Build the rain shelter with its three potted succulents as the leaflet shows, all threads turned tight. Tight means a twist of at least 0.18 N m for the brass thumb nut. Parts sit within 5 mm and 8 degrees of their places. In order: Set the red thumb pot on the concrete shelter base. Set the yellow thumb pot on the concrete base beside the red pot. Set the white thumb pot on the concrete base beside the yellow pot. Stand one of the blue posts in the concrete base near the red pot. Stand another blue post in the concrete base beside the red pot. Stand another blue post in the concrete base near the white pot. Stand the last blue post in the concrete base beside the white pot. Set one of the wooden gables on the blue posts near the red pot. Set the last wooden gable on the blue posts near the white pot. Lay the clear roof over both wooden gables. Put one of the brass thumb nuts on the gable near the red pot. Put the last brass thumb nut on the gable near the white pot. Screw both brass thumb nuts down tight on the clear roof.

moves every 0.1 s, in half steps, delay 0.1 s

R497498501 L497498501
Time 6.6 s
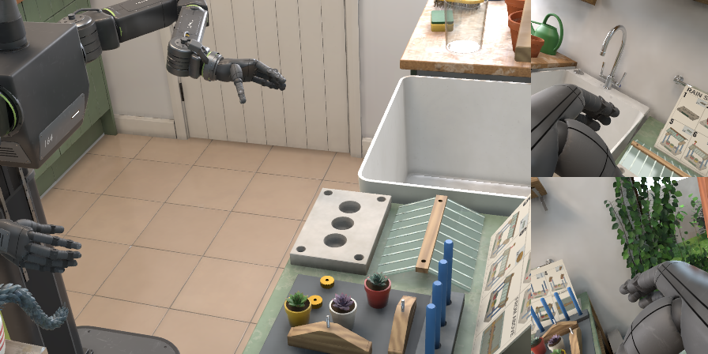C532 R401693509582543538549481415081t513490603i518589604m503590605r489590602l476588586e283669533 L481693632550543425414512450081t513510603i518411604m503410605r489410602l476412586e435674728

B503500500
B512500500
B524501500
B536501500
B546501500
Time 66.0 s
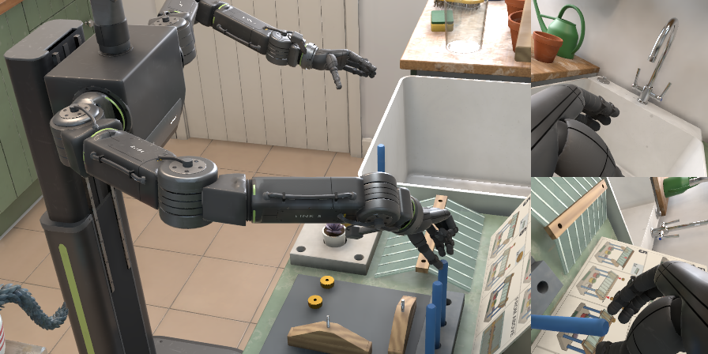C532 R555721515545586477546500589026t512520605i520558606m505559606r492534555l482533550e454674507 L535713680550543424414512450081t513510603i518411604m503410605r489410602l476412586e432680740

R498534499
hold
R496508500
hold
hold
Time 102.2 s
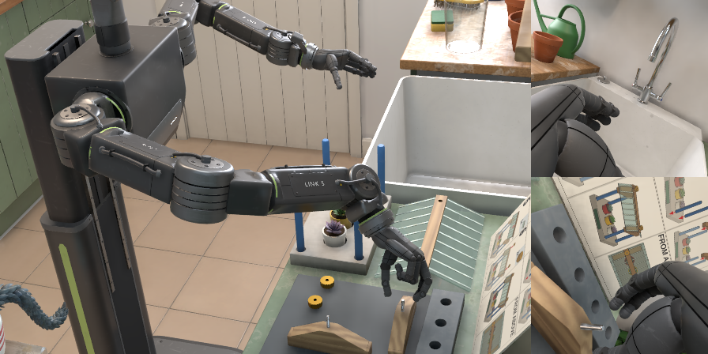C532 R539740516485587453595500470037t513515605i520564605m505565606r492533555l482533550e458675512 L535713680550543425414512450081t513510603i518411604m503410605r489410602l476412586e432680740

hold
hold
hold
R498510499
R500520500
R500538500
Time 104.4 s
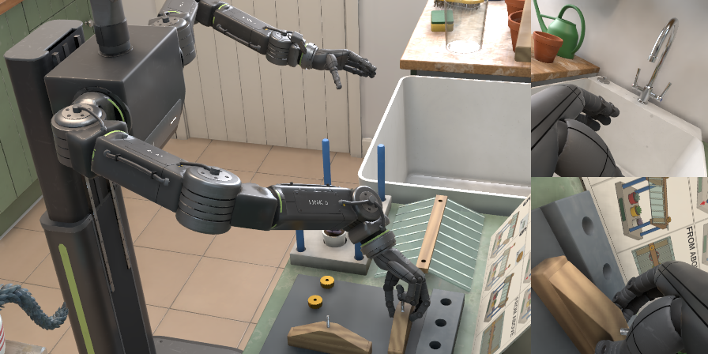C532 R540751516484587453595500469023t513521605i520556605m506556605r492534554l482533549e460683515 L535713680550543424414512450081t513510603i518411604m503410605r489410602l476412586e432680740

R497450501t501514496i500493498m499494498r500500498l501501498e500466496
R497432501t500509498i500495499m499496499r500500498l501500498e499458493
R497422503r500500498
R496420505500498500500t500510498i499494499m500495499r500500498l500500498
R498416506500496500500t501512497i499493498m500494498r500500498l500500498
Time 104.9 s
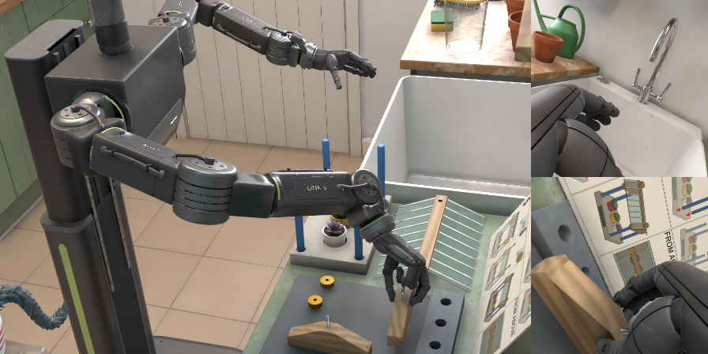C532 R540741516485587453595500469022t513522604i520557605m505557605r492534551l483533546e459677513 L535713680550543424414512450081t513510603i518411604m503410605r489410602l476412586e431680740

R496416509t501514496r500500498e493442497
R496412514500494500500r500501498l500501498e494438500
R494410519500492500500e492428503
R494406526500490500500e491426507
R493404532500486500500e490428509
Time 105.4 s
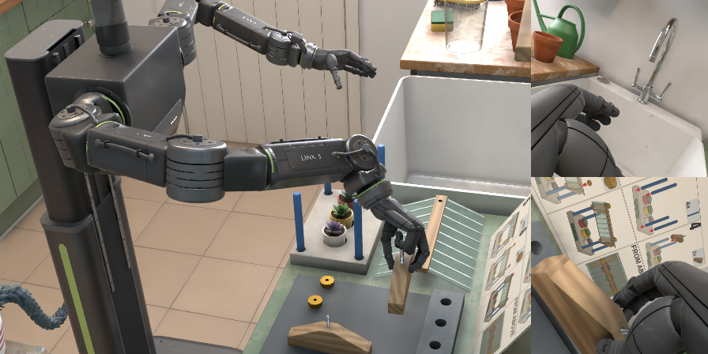C532 R539724519487587452596500473021t513522604i520556605m505556605r492534548l482534544e457666512 L535713680550543424414512450081t513510603i518411604m503410605r489410602l476412586e432680740

R490406546500480500500r500501499l500501499e488424512
R488410560499474502500e486432512
R485422578499468502500e488442512
R483438593499462502500e491456511
R483460603500456500500e495470511
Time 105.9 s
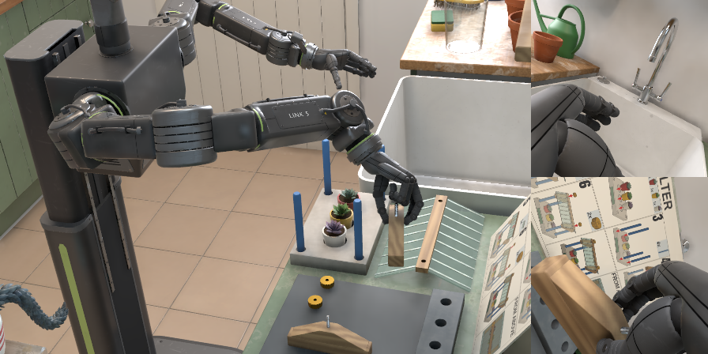C532 R538706530495586450599500489021t513522604i520556605m505556605r492535547l482535543e455652514 L535713680550543424414512450081t513510603i518411604m503410605r489410602l476412586e432680740

R480476609502452501500e500480511
R479490613502452501500e505488513
R479498613502450501500e509492515
R480500615500450500500e514502514
R480502615500450500500e519510517
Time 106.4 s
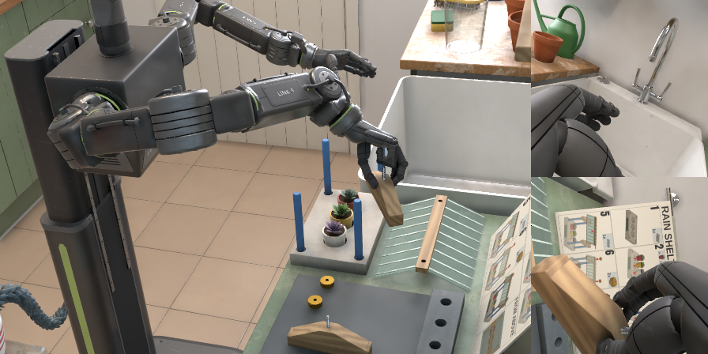C532 R535702552511586451598500522021t513522604i520556605m505556605r492535547l482535543e455647516 L535713680550543424414512450081t513510603i518411604m503410605r489410602l476412586e432680740

R480502615502450501500e520510519
R481502613502452501500
R481500613502450501500
R481500613500450500500
R481500613500450500500
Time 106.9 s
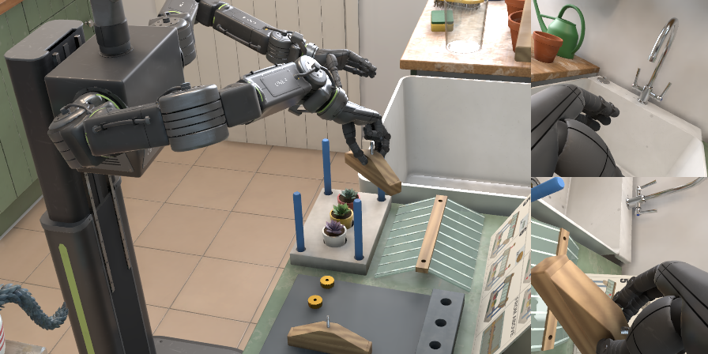C532 R532703575526586457585501553021t513522604i520556605m505556605r492535547l482535543e458648520 L535713680550543424414512450081t513510603i518411604m503410605r489410602l476412586e432680740

R481502613502450501500e526502537
R481502612502450501500
R481502612502450501500
R481502612502450501500
R481504612502452501500
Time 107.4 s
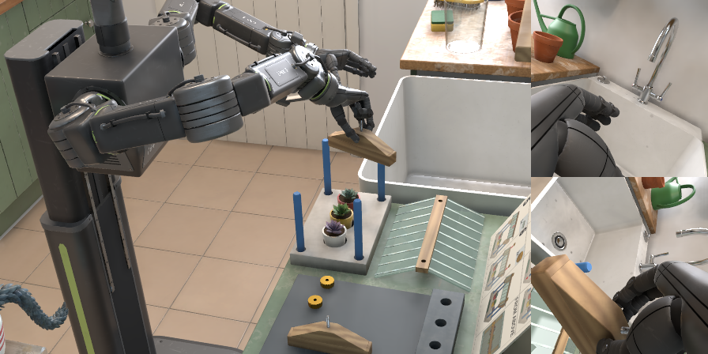C532 R529703598539586468562502578021t513522604i520556605m505556605r492535547l482535543e463648528 L535713680550543425414512450081t513510603i518411604m503410605r489410602l476412586e432680740

R482508605501454498500e527510550
R484512595501458498500
R487516573501466498500
R490518550502476501500
R494514526
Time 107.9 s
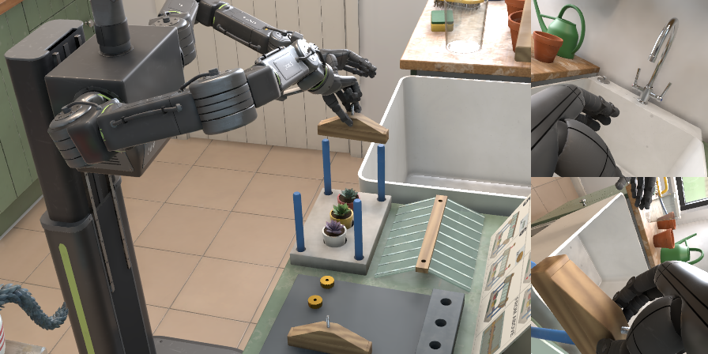C532 R527706618546586480537502593021t513522604i520556605m505556605r492535547l482535543e469650537 L535713680550543424414512450081t513510603i518411604m503410605r489410602l476412586e432680740

R495508511
hold
hold
R496498498
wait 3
R497498497
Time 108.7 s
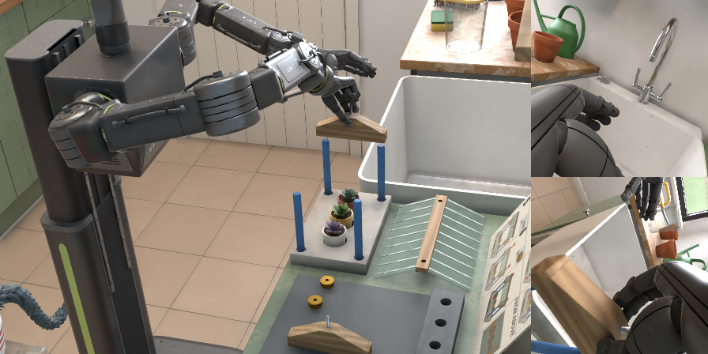C532 R526707620546587482533501594021t513522604i520556605m505556605r492535547l482535543e470652539 L535713680550543424414512450081t513510603i518411604m503410605r489410602l476412586e432680740

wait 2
R497500497500498500500
R499504497t500513497i499492498r499501499
R501510498501496503500
R501512498501496503500
R499514497
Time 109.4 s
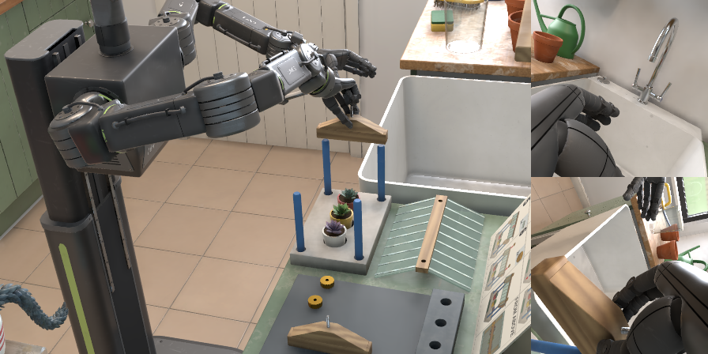C532 R527708620546587483532501595021t512522605i520556605m505556605r491536547l482535543e470653539 L535713680550543424414512450081t513510603i518411604m503410605r489410602l476412586e432680740

R499514497
R497514497
R496512498
R496512498
R498514499
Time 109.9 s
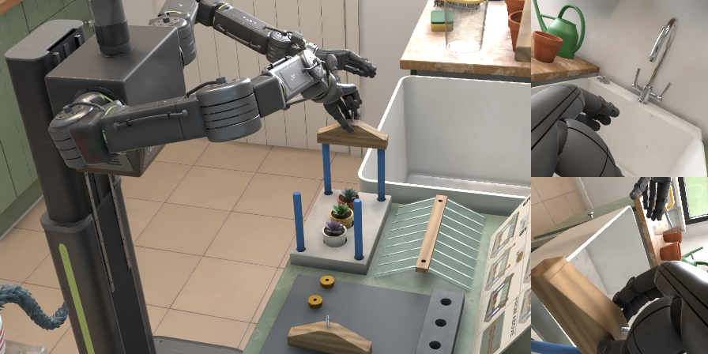C532 R527711620546587484531501595021t512522605i520556605m505556605r491536547l482535543e470655538 L535713680550543424414512450081t513510603i518411604m503410605r489410602l476412586e432680740

R498514499
R498512499
R496508498
R496504498t502514496i499493498
hold
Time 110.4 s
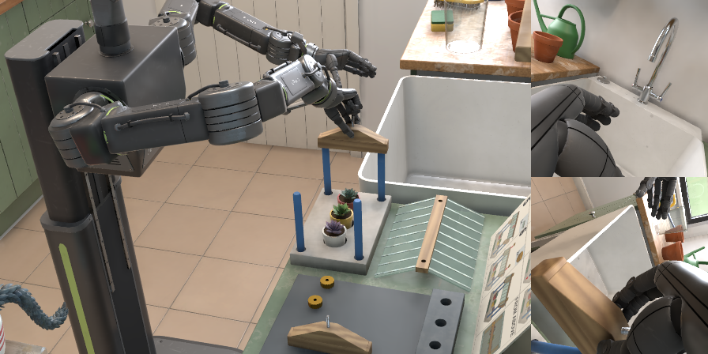C532 R527714620546587484531501595021t512522605i520556605m505556605r491536547l482535543e471657538 L535713680550543424414512450081t513510603i518411604m503410605r489410602l476412586e432680740

hold
hold
Rt501507498i499496499m500497499
R496496498t500501500i500499500m500499500
Rt500499500i500501500m500501500
R496494498t500499500i500502500m500502500
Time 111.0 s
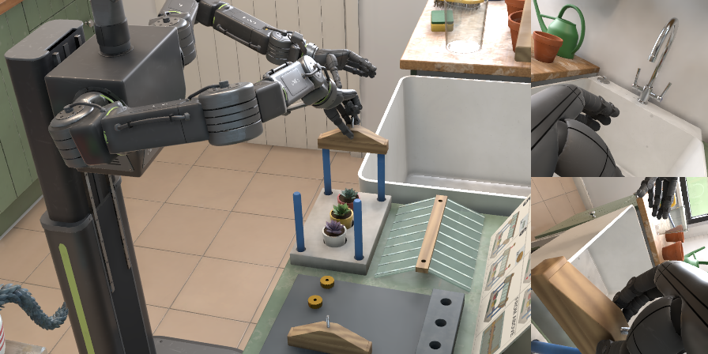C532 R527714620546587484531501595023t512521605i520556605m505557605r491536547l482535543e471657538 L535713680550543424414512450081t513510603i518411604m503410605r489410602l476412586e432680740

R498480499t500499500i500502500m500503500
R498464499t500498500i500503500m500503500
R497442497t500494500i500506500m500505500r500500501l500500501
R496428494i500505500r500498505l500498505e484458496
R494418478m500503500r500499504l500499504
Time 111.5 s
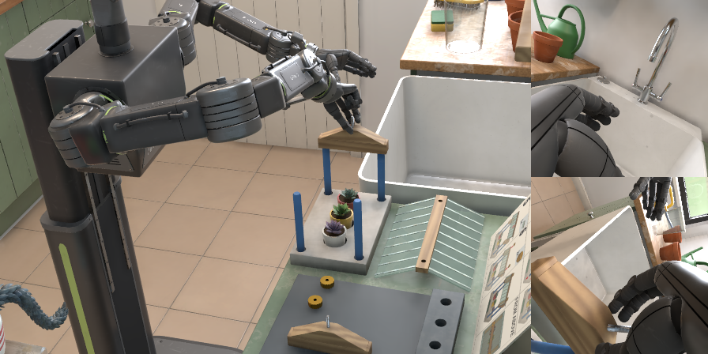C532 R527710620546587484531501595030t512518605i520561605m505561605r491536547l482535543e470655538 L535713680550543424414512450081t513510603i518411604m503410605r489410602l476412586e432680740

R489422459r501498504l501498503
R482448425r500499504l501499502
R477480395r500499504l501499502
R473510374r500500503l500500502e446512397
R472528365e438520394
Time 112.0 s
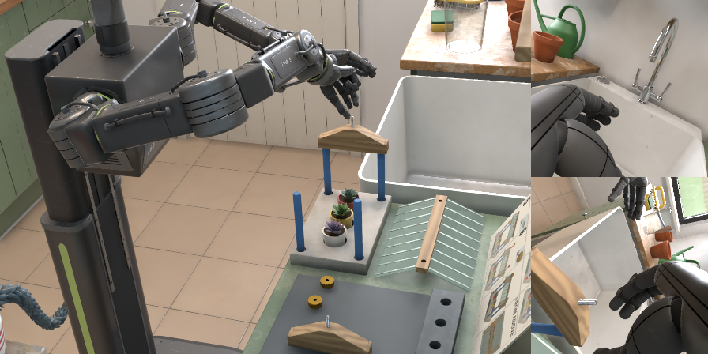C532 R525697611546587484531501595037t512514605i520564605m505564605r492533554l482532548e464648529 L535713680550543424414512450081t513510603i518411604m503410605r489410602l476412586e432680740

R470536364l500500501e432526398
R470538364501502503500e426532402
R468538363
R469538361
R469538361
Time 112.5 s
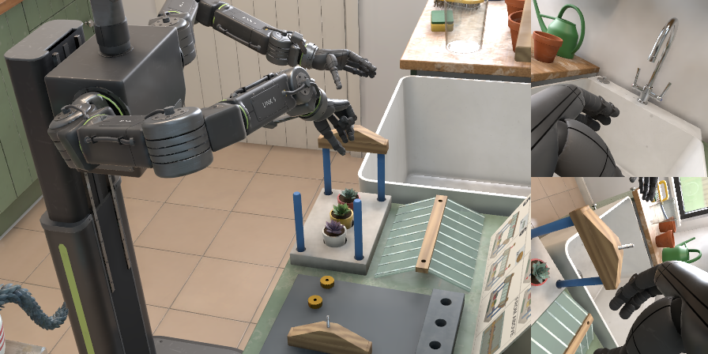C532 R520703584546588484532500595037t512514605i520564605m505564605r492534555l482532550e451653509 L535713680550543424414512450081t513510603i518411604m503410605r489410602l476412586e432680740

R469538361
R469538361e407540437
R468538363501502503500e408538446
R470538364e409540453
R470536364e412542461
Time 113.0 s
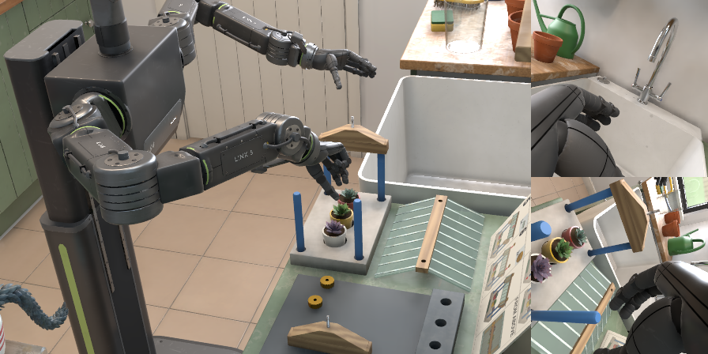C532 R515711557545588485532500595037t512514605i520564605m505564605r492534555l482532550e432662494 L535713680550543424414512450081t513510603i518411604m503410605r489410602l476412586e432680740

R471536362e417536470
R471536362
R471536362
R471538367499502502500
R472554375
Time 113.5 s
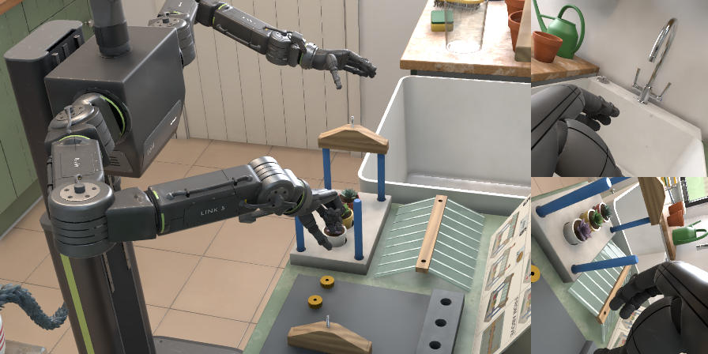C532 R509718529545588485532500595037t512514605i520564605m505564605r492534555l482532550e416670488 L535713680550543424414512450081t513510603i518411604m503410605r489410602l476412586e432680740

R476574392
R481594421
R487602449e500528500
R493588475e508522501
R496564490e510514502
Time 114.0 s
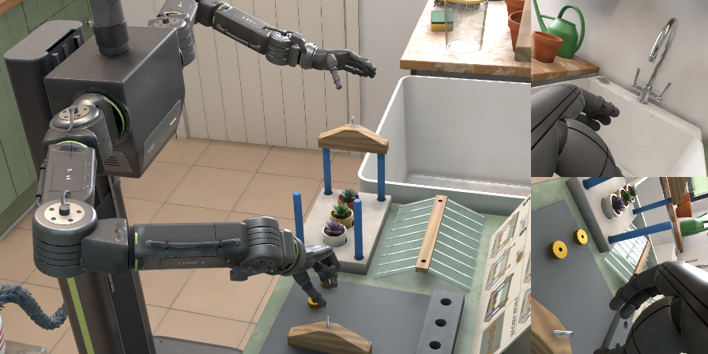C532 R505733509544589485533500594037t512514605i520564605m505564605r492534555l482532550e409677486 L535713680550543425414512450081t513510603i518411604m503410605r489410602l476412586e432680740

R497538497
hold
hold
hold
hold
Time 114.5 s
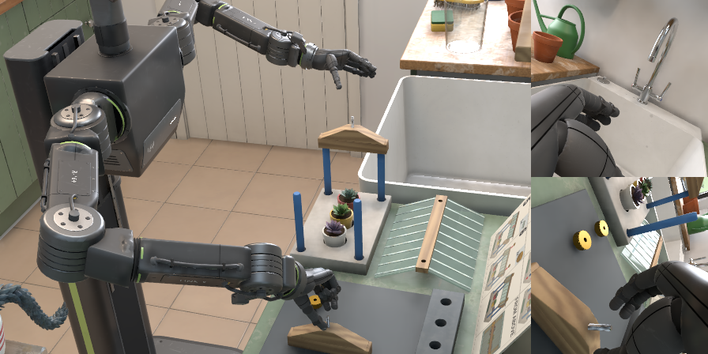C532 R505742508544589484533500594037t512514605i520564605m505564605r492534555l482532550e411679487 L535713680550543425414512450081t513510603i518411604m503410605r489410602l476412586e432680740

hold
hold
R498498504
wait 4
R498508499
R498520499
